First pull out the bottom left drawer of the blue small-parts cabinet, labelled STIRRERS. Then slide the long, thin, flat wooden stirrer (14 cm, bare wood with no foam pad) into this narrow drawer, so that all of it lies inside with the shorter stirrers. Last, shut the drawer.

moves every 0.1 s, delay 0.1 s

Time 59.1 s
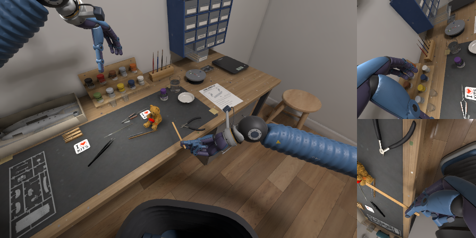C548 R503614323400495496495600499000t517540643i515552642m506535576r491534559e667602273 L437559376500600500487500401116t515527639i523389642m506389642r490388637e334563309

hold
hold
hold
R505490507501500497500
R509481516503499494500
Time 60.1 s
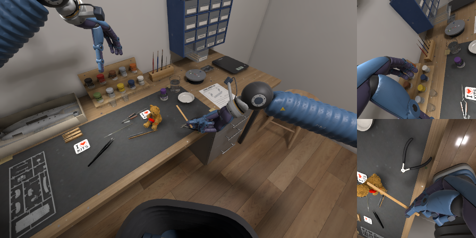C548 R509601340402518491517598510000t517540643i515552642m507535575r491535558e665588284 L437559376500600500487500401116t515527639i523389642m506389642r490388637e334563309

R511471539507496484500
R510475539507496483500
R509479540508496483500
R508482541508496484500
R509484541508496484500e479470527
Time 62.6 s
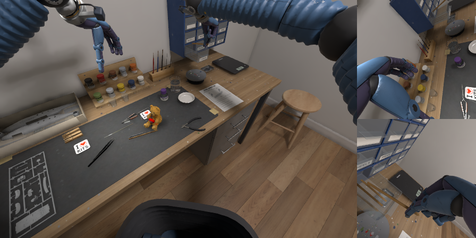C548 R534576456502599514577490563000t517540643i515552642m507535575r491535558e598528338 L437559375500600500487500401116t515527639i523389642m506389642r490388637e334563309

R503503514
hold
hold
hold
hold
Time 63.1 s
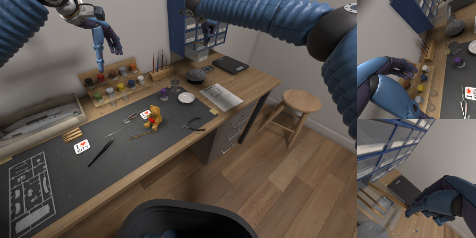C548 R535577461505599516576486563000t517540643i515552642m507535575r491535558e593529339 L437559375500600500487500401116t515527639i523389642m506389642r490388637e334563309

hold
R500499499
R501500499
R501499499
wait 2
R498507501499497499500
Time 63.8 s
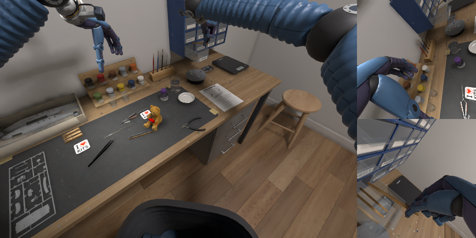C548 R535578461505599517576486563000t517540643i515552642m507535575r491535558e593530339 L437559375500600500487500401116t515527639i523389642m506389642r490388637e334563309

R495516505498494498500
R493518508498495498500
R492513511500497499500
R490511511
R492510510501499501500
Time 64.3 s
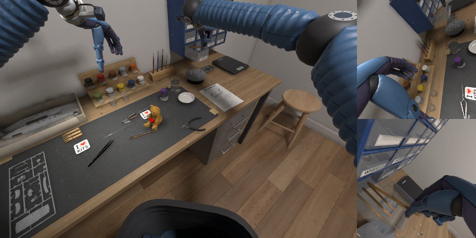C548 R531585465506599515572485568000t517540643i515552642m507535575r491535558e588533341 L437559375500600500487500401116t515527639i523389642m506389642r490388637e334563309

R495512505502500502500t501513498i502487495m500500496
R500513501503500502500
R502514498503500502500
R502512498503500503500
R501510498503500503500t499513498i501486494m500500496
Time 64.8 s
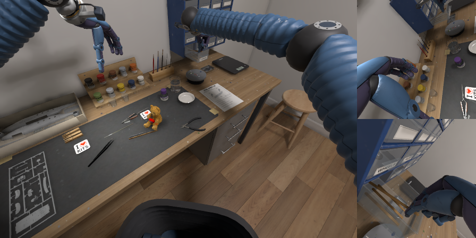C548 R529592468504598518572485568000t518541643i516552643m507535574r491535558e586538342 L438559375500600500487500401116t515527639i523389642m506389642r490388637e335563309

R500508498503500502500
R501504498
hold
R501498499m500500496
hold
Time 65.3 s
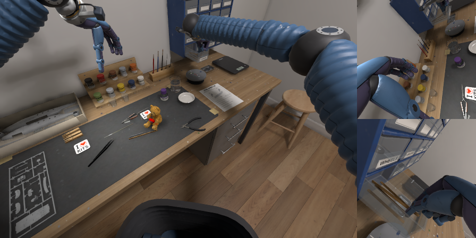C548 R529597468501598521572485568000t517541643i514552642m507535571r491535558e589540342 L437559375500600500487500401116t515527639i523389642m506389642r490388637e334563309

hold
hold
R501497498m500500496
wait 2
R501498499
hold
Rm501501498
Rt500506499i502493497m500501499
Rt500499500i500499500m500499500
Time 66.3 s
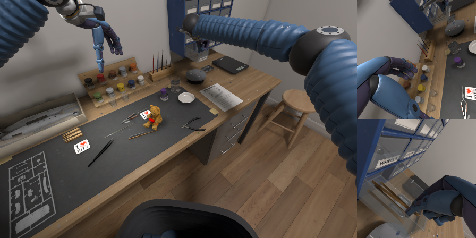C548 R529597468501598521572485568000t517541643i514552642m507535569r491535558e589540342 L437559375500600500487500401116t515527639i523389642m506389642r490388637e334563309

Ri500501500m500499500
hold
Rt499499500i500500499m500500499
Rt499498500i500501499
Rt499494501i500504499m500501500r500500501
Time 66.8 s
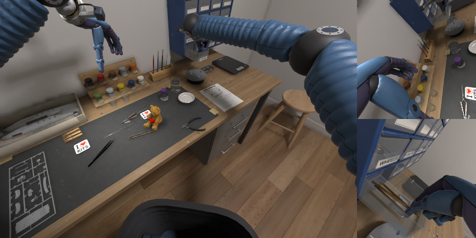C548 R529596468501598521572485568000t518540643i514555643m506534569r491535558e589540342 L437559375500600500487500401116t515527639i523389642m506389642r490388637e334563309

Rt498486502i500507500m500501504r500498506
Rt498487501i501505500m500500505r500498506
Rt498492500i501501500r500498507
R501493499t498497500i500498500m501500503r500498506
R501485499i500497500m501500503r500498505
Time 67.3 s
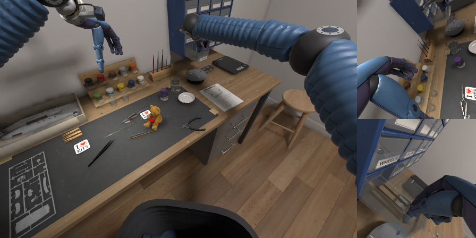C548 R529596468501598521572485568003t517528644i515561642m506533573r491533565e589540342 L437559375500600500487500401116t515527639i523389642m506389642r490388637e334563309

R501476499i500497500r500499503
R500470499i500497500m500500503r500500502
R502471497501500502500t498498499m500500504
R507477494504500505500
R513485491506501508500
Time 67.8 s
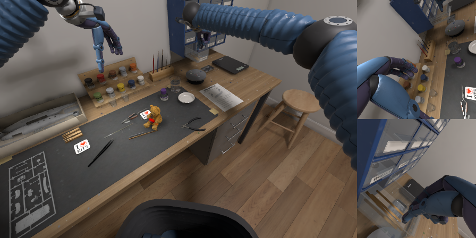C548 R529585468500598522572485568001t517528644i515557642m506532575r491532570e589535341 L437559375500600500487500401116t515527639i523389642m506389642r490388637e334563309

R516492487508501512500
R517496486510501514500m500501504
R518497485511501515500
R516499486511501515500t499498499
R514504487510501514500
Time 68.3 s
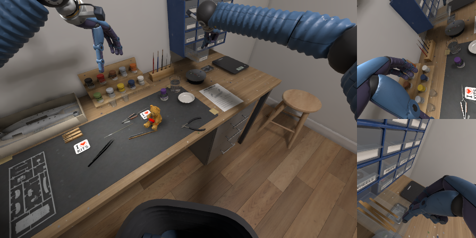C548 R535581463481591537576490564000t517529644i515557642m506532576r491532571e611537335 L437559375500600500487500401116t515527639i523389642m506389642r490388637e334563309

R511511488510501514500m500501503
R509514489510501514500t498496499m500501503
R507518492509501512500
R503519496507500510500m500501503
R500514499504500506500
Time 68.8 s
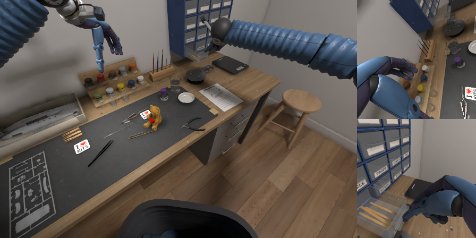C548 R539586459462577552579497562000t517531644i515557642m506532578r491532571e628548327 L437559376500600500487500401116t515527639i523389642m506389642r490388637e334563309

R500506499502500503500m500502503
hold
hold
R501499499m500501503
hold
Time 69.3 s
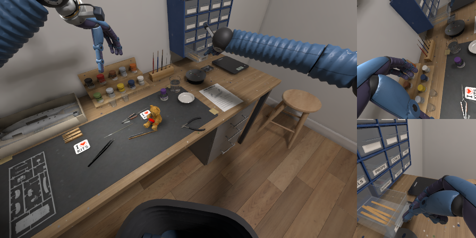C548 R539591459457571556579500561000t517531644i515557642m506533579r491532571e630552326 L437559376500600500487500401116t515527639i523389642m506389642r490388637e334563309

hold
R501499500
hold
Rm500501502
hold
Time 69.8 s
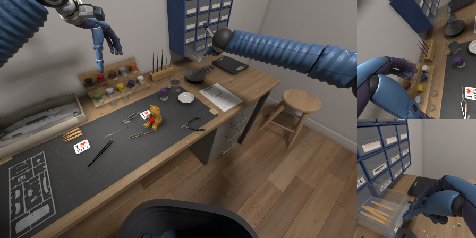C548 R539591459457571556579500561000t517531644i515557642m506533580r491532571e630553326 L437559376500600500487500401116t515527639i523389642m506389642r490388637e334563309

hold
R497498503
R493498508
R490498512
R488498515
R484498521
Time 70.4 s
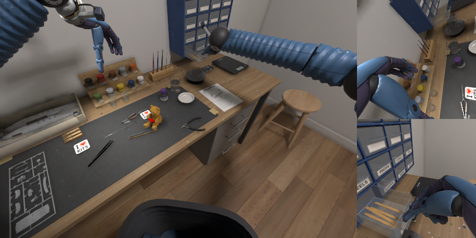C548 R536591464456571556579500561000t517531644i515557642m506533580r491532571e626553328 L437559376500600500487500401116t515527639i523389642m506389642r490388637e334563309

R478498527t498495499
R475498531t497494499
R475498532t497493499
R479498528
R483498522t497492499
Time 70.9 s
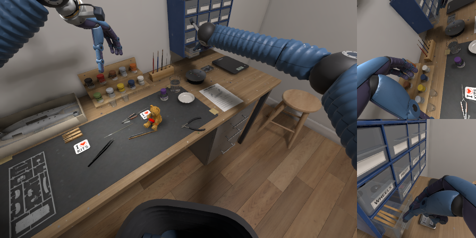C548 R524591479456571555579500562000t516530644i515557642m506533580r491532571e608553337 L437559376500600500487500401116t515527639i523389642m506389642r490388637e334563309

R489497514
R493497509t497492499
R496497507t498494499
R495498505t499498499
R498498503 L501498499
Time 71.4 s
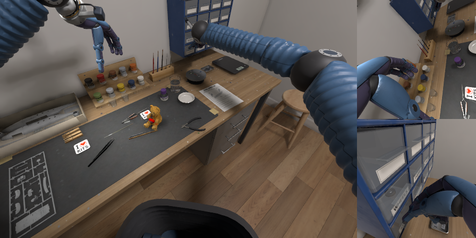C548 R519591486457571556579500562002t516528644i515557642m506533580r491532571e596553340 L437559375500600500487500401116t515527639i523389642m506389642r490388637e334563309

R499498500t500498499
hold
Rt499496499
R502498497t498495499
R508496489t498490499i500503500
R516494479t498487499i500507500
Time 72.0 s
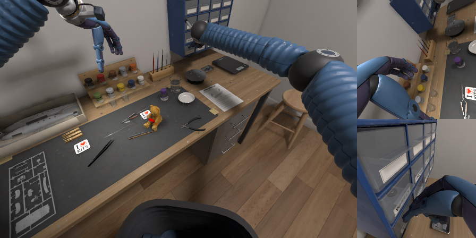C548 R518591486457571556579500561000t517530644i515557642m506533580r491532571e595553341 L437559375500600500487500401116t515527639i523389642m506389642r490388637e334563309

R524488468t499486498i500510500m499501502
R526483461t499485498i500511500
R526479459t499484498i500511500
R524478461
R519481468
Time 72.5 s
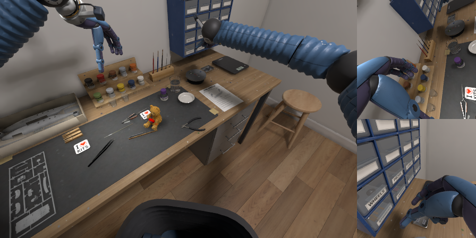C548 R530584469457570557579499561022t516516644i515572642m505534582r491532571e616550333 L437559375500600500487500401116t515527639i523389642m506389642r490388637e334563309

R513487477
R507493488m500500499
hold
Rt499496499
hold
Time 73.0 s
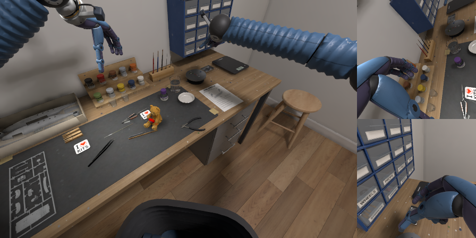C548 R535580461457571556579500561026t516513644i515574642m505534582r491532571e626548328 L437559376500600500486500401116t515527639i523389642m506389642r490388637e334563309

R501497498
Rt499497500m501500499
hold
hold
hold
hold
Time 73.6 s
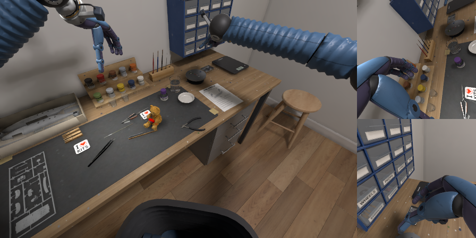C548 R535580461457571556579500561029t516509644i515574642m506534581r491532571e626547328 L437559376500600500487500401116t515527639i523389642m506389642r490388637e334563309

hold
hold
hold
hold
hold
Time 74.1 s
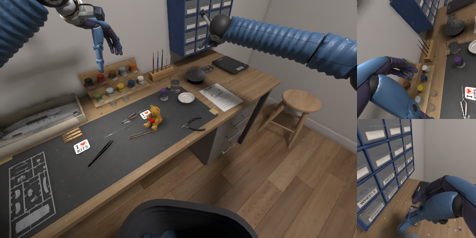C548 R535580461457571556579500561030t516509644i515574642m506534581r491532571e626547328 L437559376500600500487500401116t515527639i523389642m506389642r490388637e334563309

done
